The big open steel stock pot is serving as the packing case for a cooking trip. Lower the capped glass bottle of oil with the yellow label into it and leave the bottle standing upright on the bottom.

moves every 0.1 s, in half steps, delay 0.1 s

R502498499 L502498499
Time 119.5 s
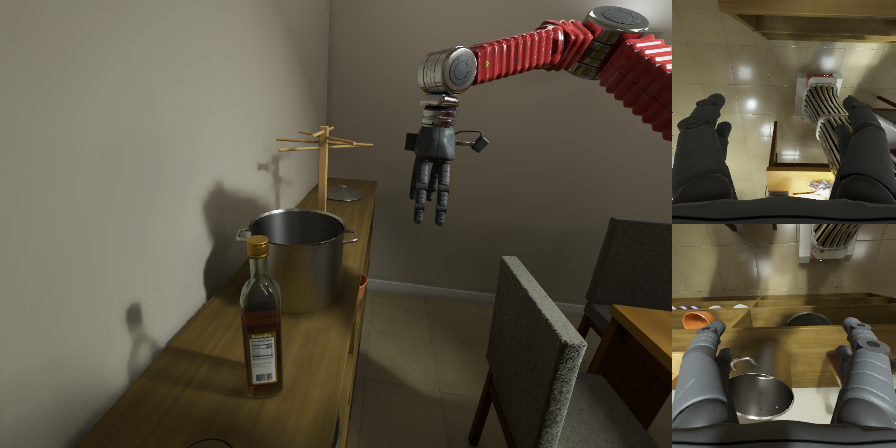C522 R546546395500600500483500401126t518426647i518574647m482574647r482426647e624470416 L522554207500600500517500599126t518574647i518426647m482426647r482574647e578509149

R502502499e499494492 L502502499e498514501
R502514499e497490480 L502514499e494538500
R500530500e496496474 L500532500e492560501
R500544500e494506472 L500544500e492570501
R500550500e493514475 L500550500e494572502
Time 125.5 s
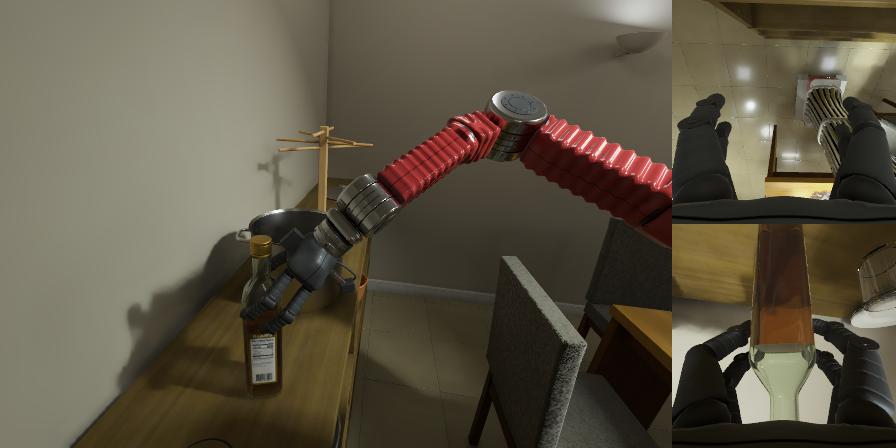C522 R473578353430571490514500401054t519464646i518534646m482531646r482467646e580508399 L522577207500600500517500599126t518574647i518426647m482426647r482574647e574546150

Rr500544481
R500498500
hold
hold
R502496499
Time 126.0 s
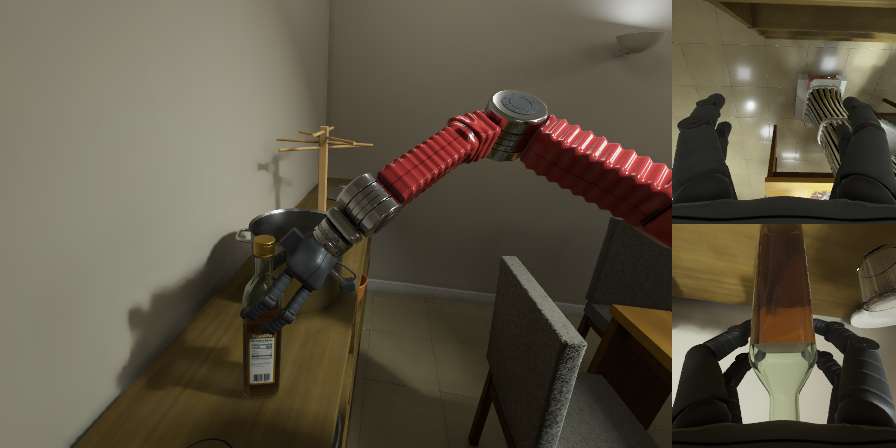C522 R473577352430571490514500401054t519464646i518535646m482530646r482469646e580508399 L522577207500600500517500599126t518574647i518426647m482426647r482574647e574546150

hold
hold
R501492502
R501482502
R501462502
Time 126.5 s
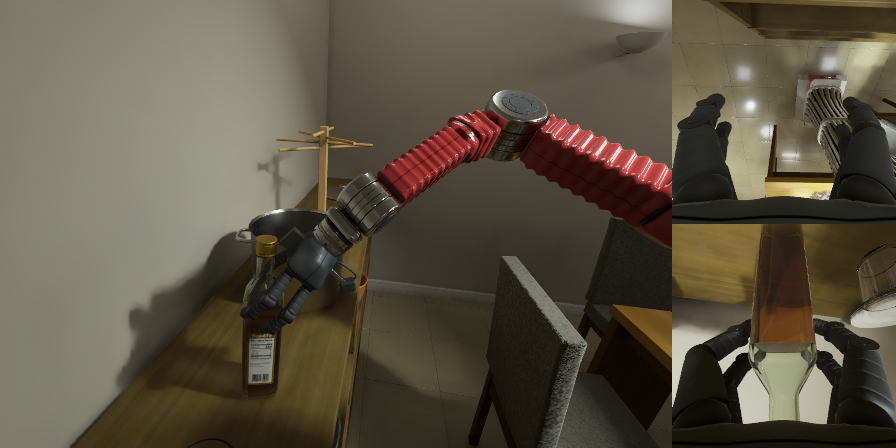C522 R473577353431571490514500401054t519464646i518535646m482530646r482469646e580507399 L522577207500600500517500599126t518574647i518426647m482426647r482574647e574546150

R502440499i500452479m500460482r500541481
R504416500501502502500t499533489m500465485r500536484
R508400503501506502500
R505390509501506502500i501453480e522468500
R506394517500506500500
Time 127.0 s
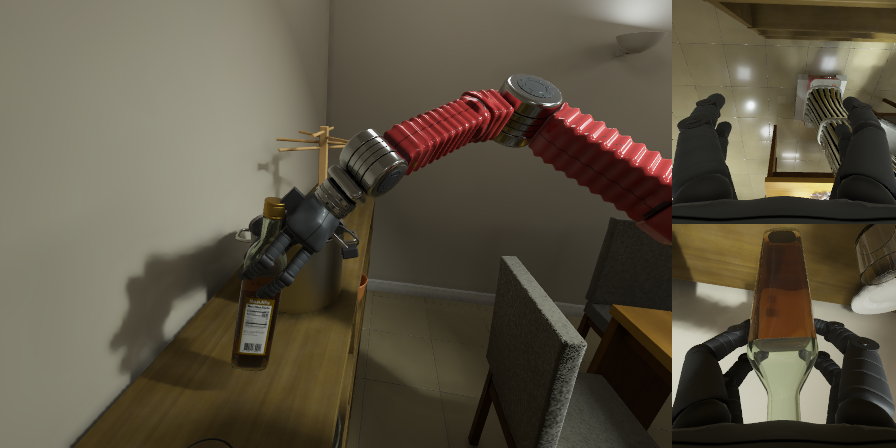C522 R473556354430571493511500401054t520464646i518535646m482526645r482473645e585499398 L522577207500600500517500599126t518574647i518426647m482426647r482574647e574546150

R509398529500508500500
R510400537501508502500
R512408549501508502500
R513420561500508500500
R515432573500506500500i501453479m501465485r501536484e526502524
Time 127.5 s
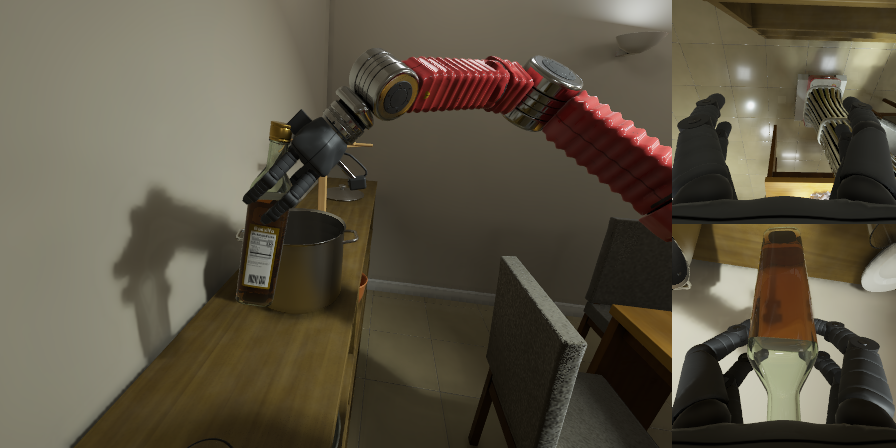C522 R475533366430571498503500400054t520464646i518535646m482526645r482473645e592493400 L522577207500600500517500599126t518574647i518426647m482426647r482574647e574546150

R516442582500506500500
R519454589500508500500
R520462591501508502500
R519472595501508502500
R519478600501508502500i501453479m501465485r501536484e522518528
